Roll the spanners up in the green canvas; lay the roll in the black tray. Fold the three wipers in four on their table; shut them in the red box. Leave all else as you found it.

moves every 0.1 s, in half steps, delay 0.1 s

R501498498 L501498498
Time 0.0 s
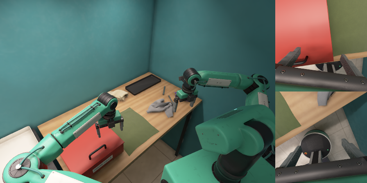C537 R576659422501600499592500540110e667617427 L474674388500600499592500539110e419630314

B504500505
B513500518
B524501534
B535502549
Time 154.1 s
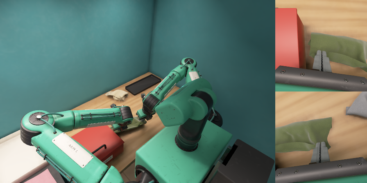C537 R519692430484595528586500550002e590620480 L482692412478590537586500550002e420611344

R494460508513500506500 L493458510515500510500
R496464509511500505500 L496464509513500509500
R497474505507500504500 L497474505511500505500
R498482504505500504516 L498482504507500504516
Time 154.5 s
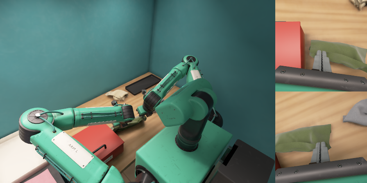C537 R518685433480592535586500550002e591616479 L481685415473584547586500550002e421607343

R498490499
hold
R501498498
R501498498500500500517 L499498497500500500517
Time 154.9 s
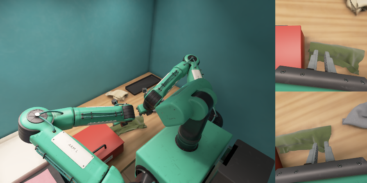C537 R518683433478591536586500550018e591615479 L481683415472583548586500550018e421607343

hold
hold
hold
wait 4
L495492497495500497500
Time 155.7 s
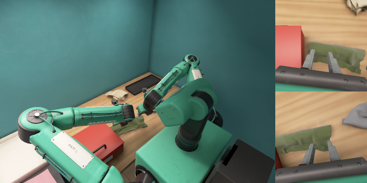C537 R518683433478591536586500550035e592615479 L480683415472583548586500550035e421607343

L486484497488498492500e493490479
L472478498480496486500e487490467
R499498497501498498503 L462472497473498482500
R498498499497492496500e506496496 L453472495469498481500
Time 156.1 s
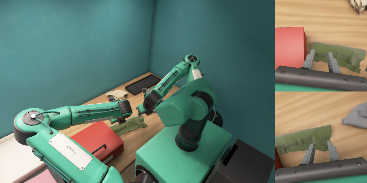C537 R518683433479591536586500550035e591615479 L476680415477590538586500552035e418605337

R495500502495486493507 L450476493469498481500
R492500503490478488500 L445480493469498481500
R491502505487472485506 L441482493471496481500
R489502504486468484500 L438488494471496481500
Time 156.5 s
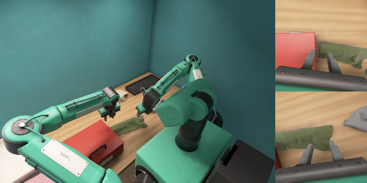C537 R516683434481594528579498561051e595616479 L465675415491598516585499553035e415608331

R489502504486468482507 L436492493473498482500
R488502501486468482500 L431496495483504489500
R488502501486468484506 L421498497495508497500e489512481
R488500501486468484500 L413500495499510502500
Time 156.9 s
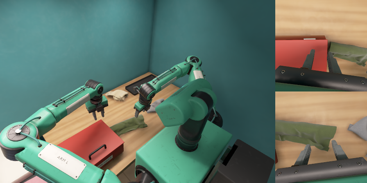C537 R514684435488598514562496579064e595618480 L450674415501600500585499553035e412612328

R491500500487468485506 L409500495501510503500
R488502501488468483500 L402504494501512503500
R488502501489468486503 L398506494500512500500
R486502502494466490500 L402506494500510500500e492514485
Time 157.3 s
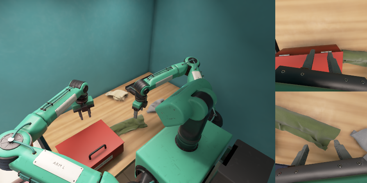C537 R512685436496600503543498590070e593620480 L433674414500600500589500546035e410615323

R484502501497462496500 L414506493501508503500
R482502500500460500500e479502498 L434504494501506503500
R480502499500460500505e479498498 L455504496
R479502498500462500500e474504498 L477500497500502500500
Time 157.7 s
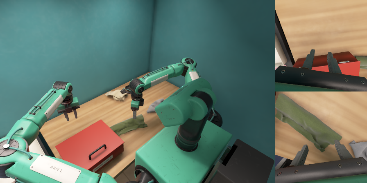C537 R507686436500600500513500599078e587621480 L413676414501600500592499540035e408618320

R478504496502462501500
R476506495502462501500
R475504492500462500504
R473504491500460500500
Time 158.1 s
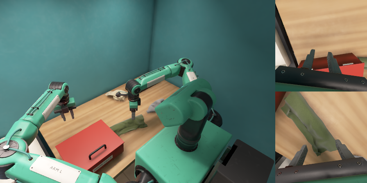C537 R502687436500600500484500599082e581622480 L411676414501600500592499540035e408618320

R473504491500462500500
R475506492500466500500
R479504492500470500503
R486502493502478501500e481502497
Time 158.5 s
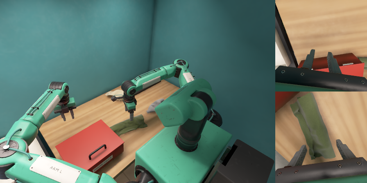C537 R496688434501600500458501591085e575624479 L411676414501600500592499540035e408618320

R489502495501486503500e487496496
R495500496499492502500e492502498
Re496506500
hold
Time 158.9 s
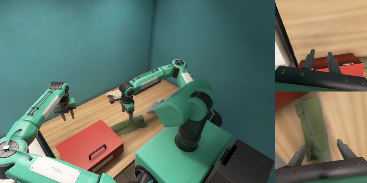C537 R494688433500600500449500586085e574624479 L411676414501600500592499540035e408618320

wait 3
L503498499
hold
hold
R503508499500500500495 L503498499
R503520499
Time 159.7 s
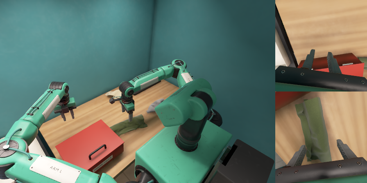C537 R494689433500600500450500586085e574624479 L411676414501600500592499540035e408618320

R504534500500500500494
R504542500
R503546499500500500494
R502546501e491520500
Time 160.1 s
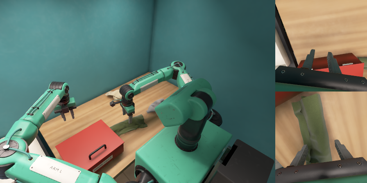C537 R494697434500600500450500586068e573629480 L411676414501600500592499540035e408618320

R500542500502500501497
R501536498
R504526497
R503518499
